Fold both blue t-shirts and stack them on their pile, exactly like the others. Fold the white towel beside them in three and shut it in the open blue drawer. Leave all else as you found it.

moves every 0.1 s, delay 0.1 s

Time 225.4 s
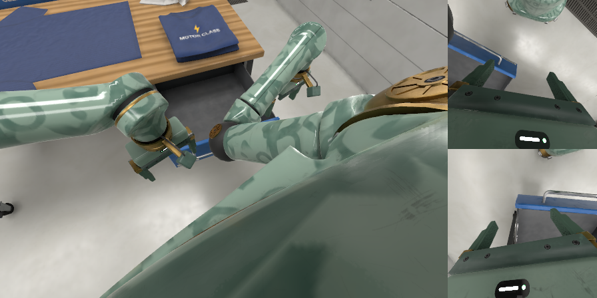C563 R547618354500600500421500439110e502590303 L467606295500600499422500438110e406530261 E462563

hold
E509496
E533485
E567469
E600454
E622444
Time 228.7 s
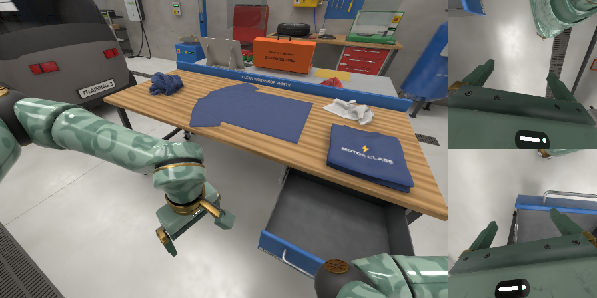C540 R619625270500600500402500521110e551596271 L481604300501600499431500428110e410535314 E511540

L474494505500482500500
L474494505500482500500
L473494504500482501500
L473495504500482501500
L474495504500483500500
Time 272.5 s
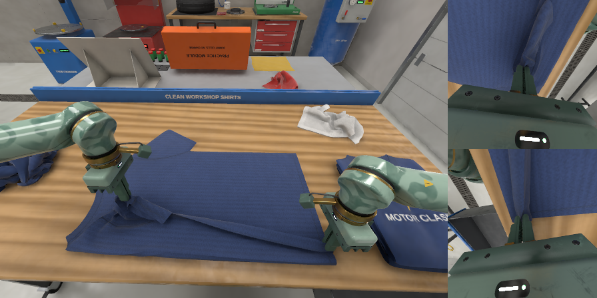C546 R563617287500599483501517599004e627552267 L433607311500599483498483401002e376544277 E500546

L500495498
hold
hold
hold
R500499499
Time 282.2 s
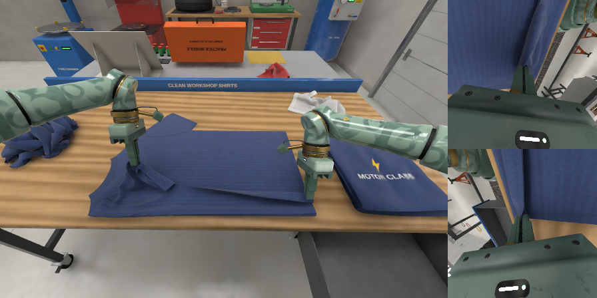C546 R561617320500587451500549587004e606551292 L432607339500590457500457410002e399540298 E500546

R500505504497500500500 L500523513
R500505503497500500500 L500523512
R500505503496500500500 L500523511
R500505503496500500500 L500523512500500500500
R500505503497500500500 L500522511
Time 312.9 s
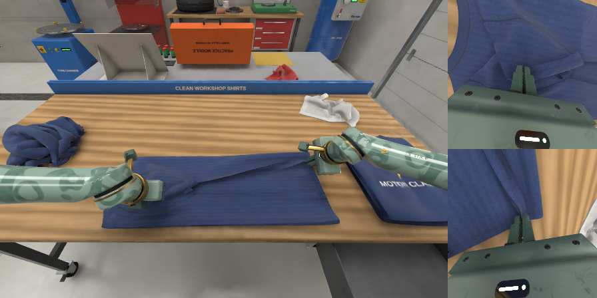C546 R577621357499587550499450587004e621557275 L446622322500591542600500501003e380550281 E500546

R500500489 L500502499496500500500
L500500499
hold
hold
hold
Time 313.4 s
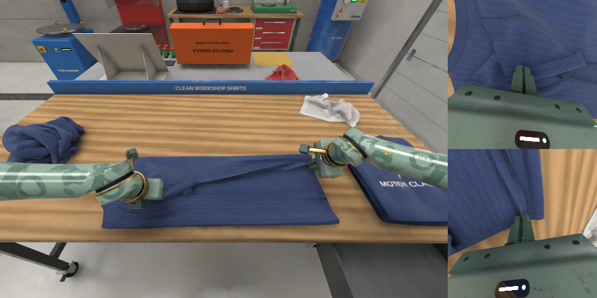C546 R577621353500588547499453588004e622556274 L446623321500593537600500501003e380550281 E500546

R500499499497500500510 L500500499499500500510
R500499498495500500513 L500500498497500500508
R500499498494500500500 L500499497497500500500
R500499497494500500509 L500499496497500500504
R500498497494500500500 L500499497497500500500
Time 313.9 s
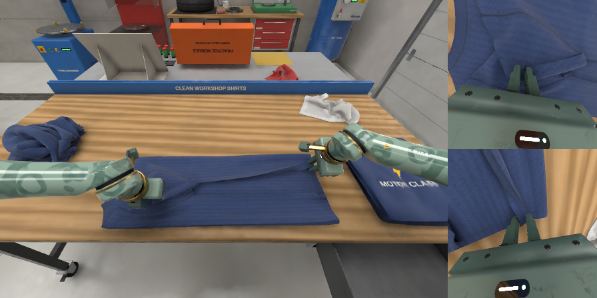C546 R577621353500591540499460591026e621556275 L446623321500594534600500501011e380550281 E500546

R500498495493500500500 L500499496496500500500
R500500487490500500500 L500500491493500500500
R500501479488500500500 L500500485490500500500
R500501475487500500500 L500500482489500500500
R500499475487500500504 L499499483489500500506
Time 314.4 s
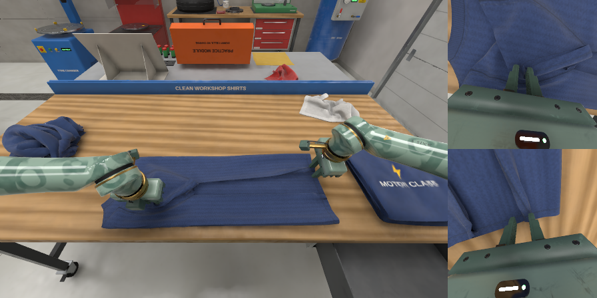C546 R577621346500597524499476597026e620554277 L446623316500598522600500501016e380549282 E500546

R498491481489500500500 L496492490491500500500
R497482489493500500504 L493484497494500500506
R496477492495500500500 L491480500495500500500
R496476493495500500503 L490479501495500500506
R496477493495500500500 L491479501495500500500
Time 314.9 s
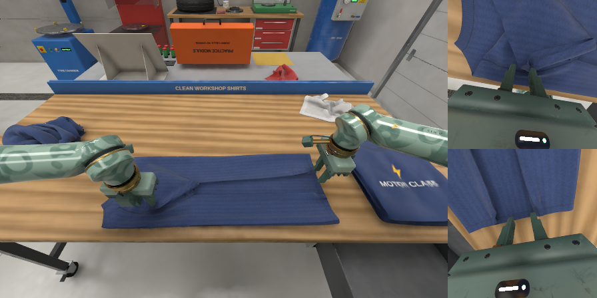C546 R575614338500600509499491600036e620550278 L443616312500600508600500501034e379545280 E500546

R496477493495500500504 L491480501495500500506
R496477493495500500500 L491480501496500500500
R496479493496500500500 L491481500496500500500
R498487496 L494488500
R500495498499500500500
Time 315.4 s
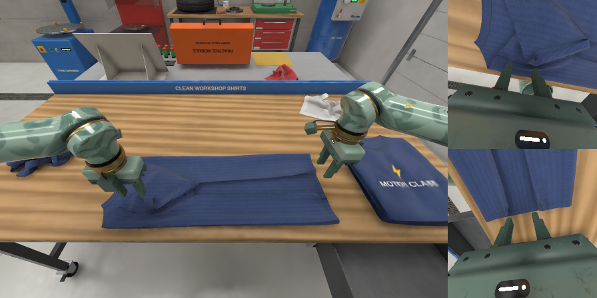C546 R573603335500600501499499600040e620544279 L438606313500600501600500501040e376539278 E500546

hold
R500500500
hold
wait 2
R499501500
L500499499
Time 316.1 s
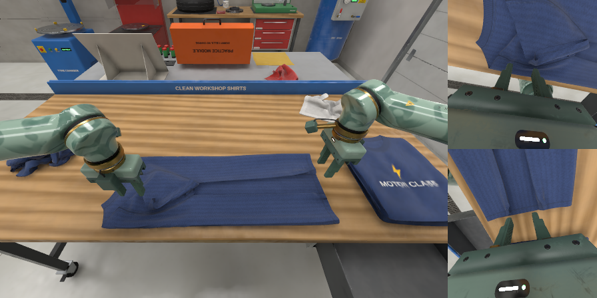C546 R573602334500600500499500600040e620543279 L438606313500600500600500501040e376539277 E500546

hold
hold
hold
B500503499
B502510494
B505521488
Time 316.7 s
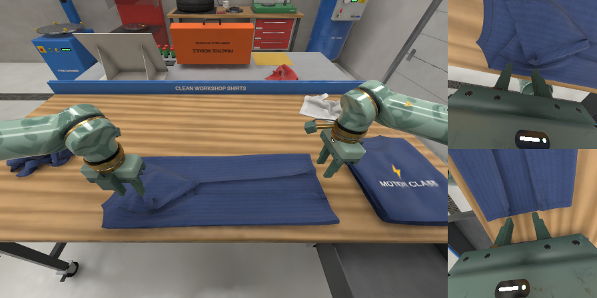C546 R573603335499600500499500600040e619543280 L438606313500600500600500501040e376539277 E500546

B507533482
B509543477
B511550472
B513556469
B514561466
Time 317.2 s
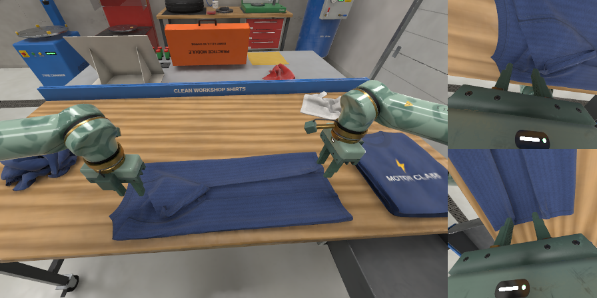C546 R573603335499600500499500600040e620543280 L438606313500600500600500501040e376539278 E500546

B514564465
B514564465
B514562466
B514559467
B512553470
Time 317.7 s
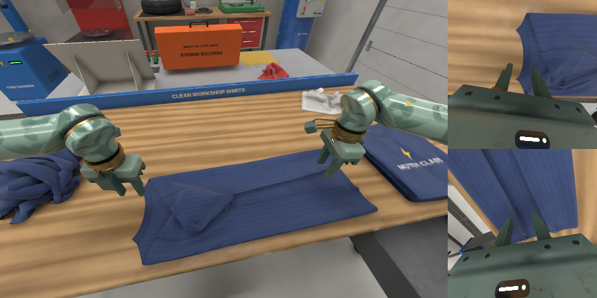C546 R573602335500600500499500600040e620543280 L438606313500600500600500501040e376539278 E500546

B510545475
B508536481
B505525486
B503514492
R502499499500500500500 L502499499
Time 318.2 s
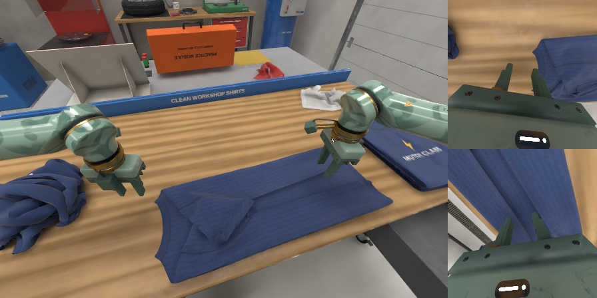C546 R573602334500600500499500600040e621543279 L438606313500600500600500501040e377539277 E500546

hold
hold
hold
hold
R492500495500503500500 L501500501500499500500
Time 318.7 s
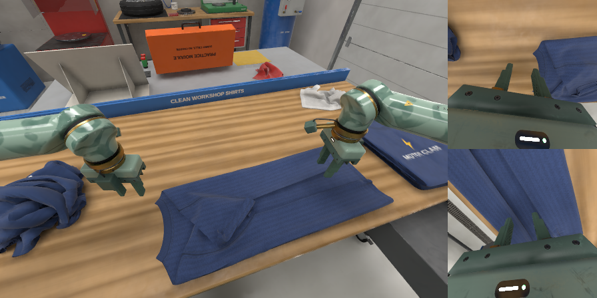C546 R573602335500600500499500600040e620543280 L438606313500600500600500501040e376539277 E500546

R484501489500506500500 L503501502
R478502486500508500500 L504502503500498500500
R475502485500509500500 L504503503500498500500
R472503484500510499500 L504503503500498500500
R470503482500511499500 L505503504500497500500
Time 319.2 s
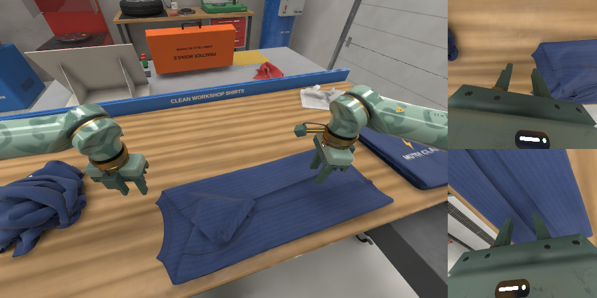C546 R564603329500600500510500599040e618545281 L440607314500600500600500503040e377539279 E500546

R468503480500511500500 L505503505500497500500
R466503479500512500500 L505503505500497500500
R464503478500513500500 L506503504500497500500
R462503477500514500500 L506504505500497500500
R461504476500514500500 L506504505500497500500
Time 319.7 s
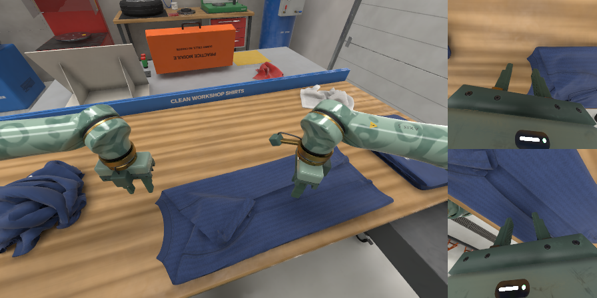C546 R546605319500600500532500595040e611549288 L443609317500600500600500509040e380541282 E500546

R460504475500515500500 L507504505501497499500
R458504475500515500500 L507504506501496499500
R458504475500515500500 L507504506500496500500
R458504474500516500500 L507504506500497500500
R458504474500516500500 L507504506500497500500
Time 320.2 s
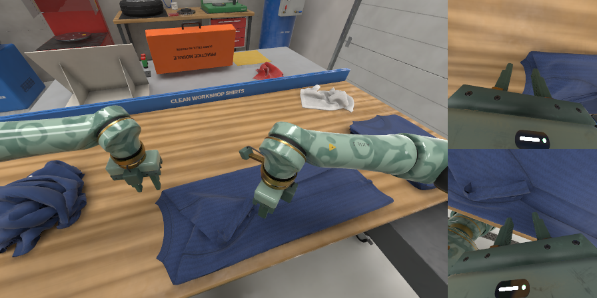C546 R524608306500600500557500582040e596557297 L446611320500600500599500515040e384543286 E500546

R458503475500515500500 L507504506500496500500
R459503475500515500500 L506504506500496500500
R460504476500514500500e456503509 L506504505500497500500
R462504477500514500497e457498508 L507504505501497500500
R464503478500514500497e459497505 L506503505501497500500
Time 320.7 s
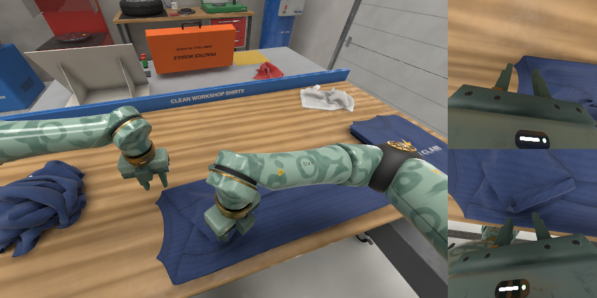C546 R501610292500600500578500563040e572563303 L450614324500600500598500521040e387545289 E500546

R465503479500513500500e460499502 L506503505500497500500
R467503480500512500500e462498500 L506503504500497499500
R469503481500511500500e465500498 L505503504500497499500
R472503483501510500500e469501496 L504502504500498500500
R475502485501509501500e472498496 L504503503500498500500
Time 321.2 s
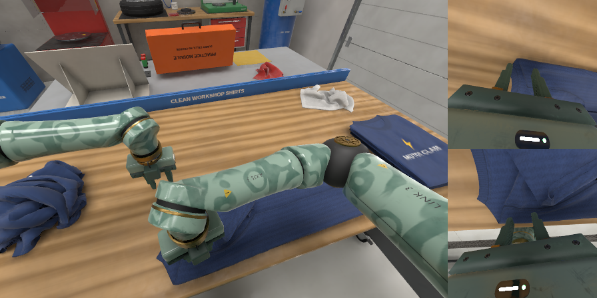C546 R483612281501600500590500543037e551562304 L453616327501600500596499527040e391546292 E500546

R478502486500508501500e476498496 L504503502500498500500
R481501488500507500500e480502495 L503502502
R489500493500504500500 L502500501
hold
hold
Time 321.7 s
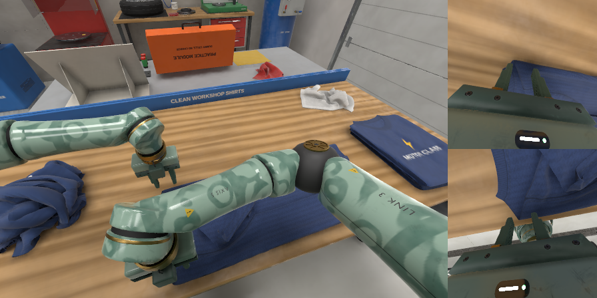C546 R472613275500600500595500530037e538562302 L455617328500600500596500529040e393547293 E500546

R500500500
R500501500 L500501499500499500500
R502508499 L500507495
R503516499500500500503 L500514491
R504520500 L500518490
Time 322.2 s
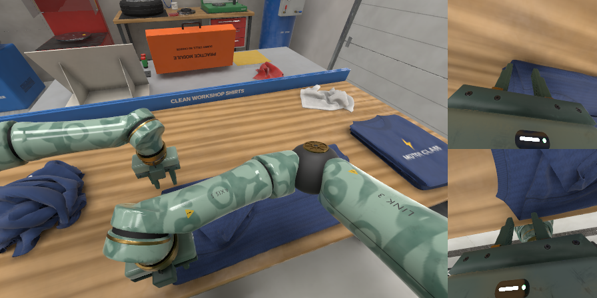C546 R472615275500600500595500530037e539563302 L455618327500600500595500530040e392548293 E500546

R504519500 L500517490
R503511499e503503500 L500510493
R501503500e501498501 L501503497
R500500500e500498500
hold
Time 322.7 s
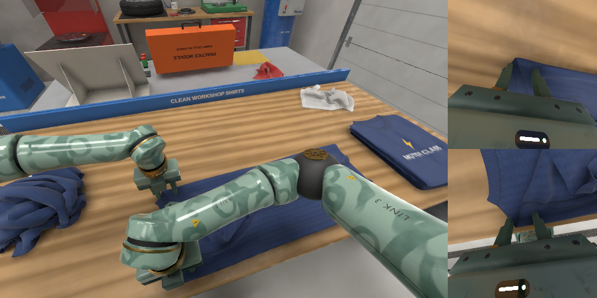C546 R473622275500600500595500530040e541566301 L455625323500600500595500530040e392552291 E500546

L500500500500500501500
hold
hold
R500501499 L500501499
R500502499 L500502499
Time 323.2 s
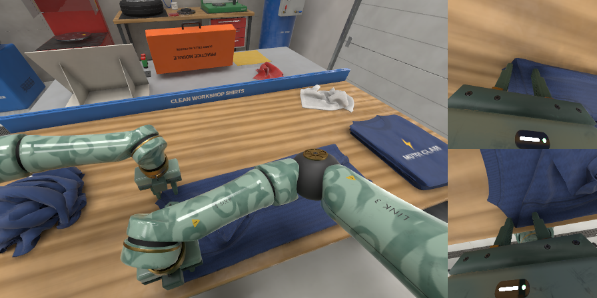C546 R473623275500600500595500530040e541566301 L455625323500600500595500530040e392552292 E500546

R500502499 L500503500
R500502500 L500503500
R500502500
R500502499 L500502499
R500502499 L500503500
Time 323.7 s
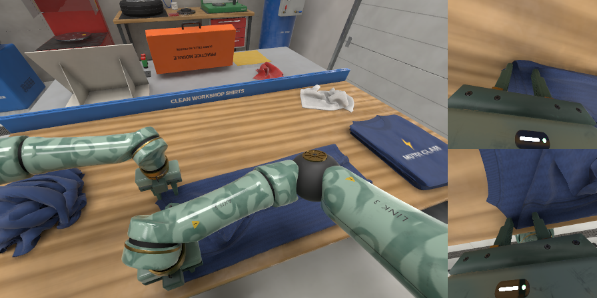C546 R473624275500600500595500530040e541567301 L455627323500600500595500530040e392553292 E500546

L500503500
hold
hold
R500500500
R500501500
R500502500
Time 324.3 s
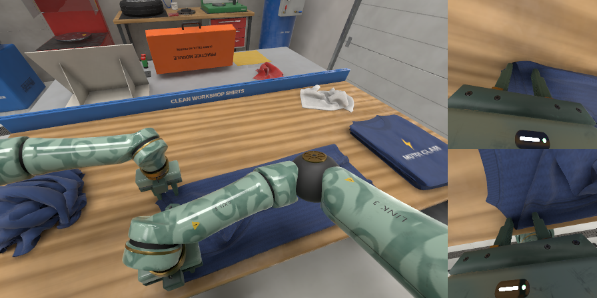C546 R473625275500600500595500530040e540567301 L455627323500600500595500530040e392553292 E500546

hold
L500503500
R500501500
L500502499
R500502500
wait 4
R500501500500500501490 L500502500500500500490
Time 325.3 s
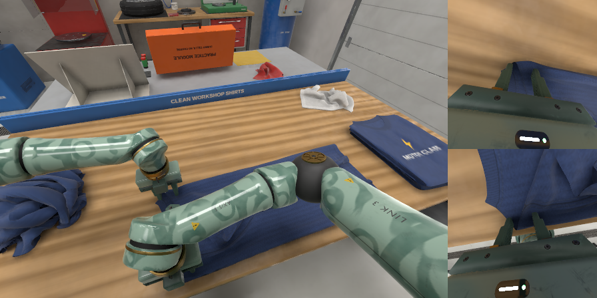C546 R473625275500600500595500530040e540568300 L455627323500600500595500530040e392553292 E500546

R501501500500500501490 L501502500500500500490
R502502500500500501495 L501502500500500501495
R503502501 L502502500
R503502501500500500492 L502503500499500500492
R503502501 L503502501
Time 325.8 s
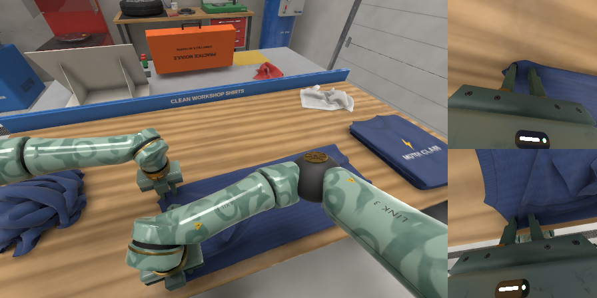C546 R474625275500600500595500530025e541568301 L455627324500600501595500530025e393553292 E500546

R503502501499500500494 L502502501500500500494
R504502501 L503503501
R503502501500500500495 L502502501500500501495
R503502501 L503502501
R503502501
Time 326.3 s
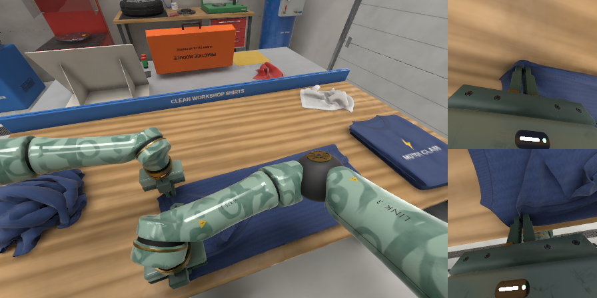C546 R475625276500600500595500530005e543568301 L457627324500600501595500530006e394553293 E500546

R504502501 L503502500
R504502501500500500495 L503503501
R503502501 L502502501
L501502500
hold
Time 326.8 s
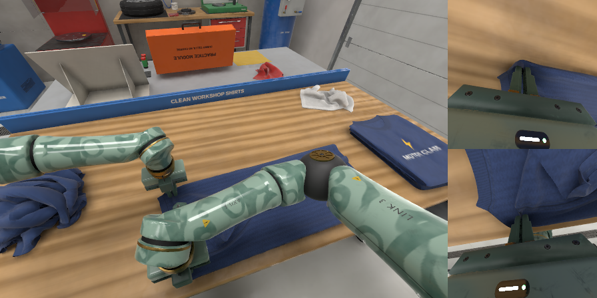C546 R477625276499600500595500530003e544567302 L458627325500600501595500530006e395554294 E500546

hold
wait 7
R503494501 L502495501499500500500
R505485502 L505487502
R506480502 L506483502500500499495
R507478502500501499500 L507481502
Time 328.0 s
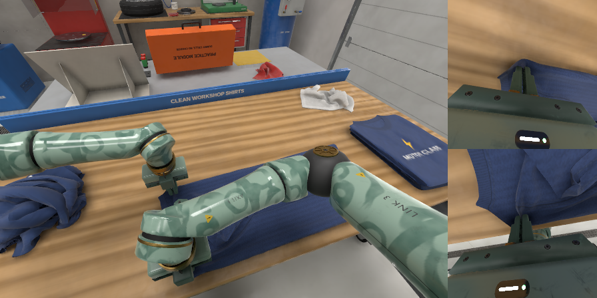C546 R478621276499600500595501530003e545566302 L459624325500600500595500530004e396552294 E500546

R509475503 L509477502
R513473504 L513473504499500500500
R515472505 L515471504
R515472505 L515470504
R514471504 L515471503
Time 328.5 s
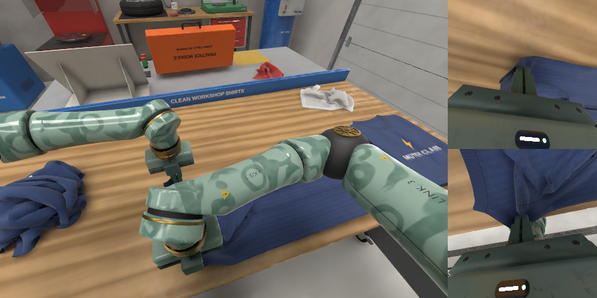C546 R484607279500600500596500529003e550557306 L465610327500600499595500530002e399546297 E500546

R514473504 L514473503
R509483502 L509483502
L503494501
hold
hold
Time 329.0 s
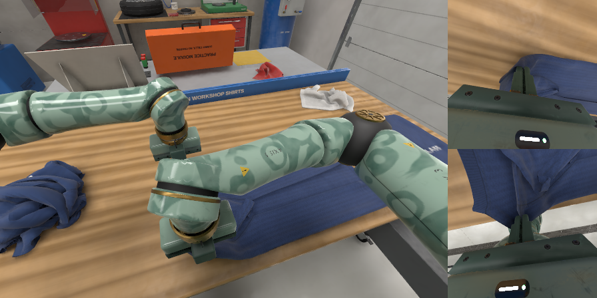C546 R489598280500600500596500530003e555550307 L470601329500600499595500530002e404540300 E500546

hold
hold
hold
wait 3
R507489499 L505489503
R513478499 L510478507501501500500
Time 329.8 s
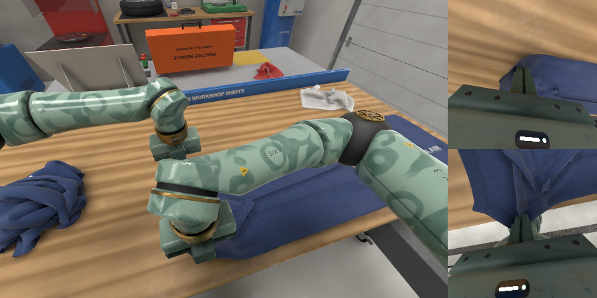C546 R489598280500600500596500530003e555550307 L470602329500600499595500531002e404540300 E500546

R517474500499500500500 L514473509
R517474499 L514473509
R516474499e513488501 L513473509
R516474499 L513474509
R518476501 L515476509
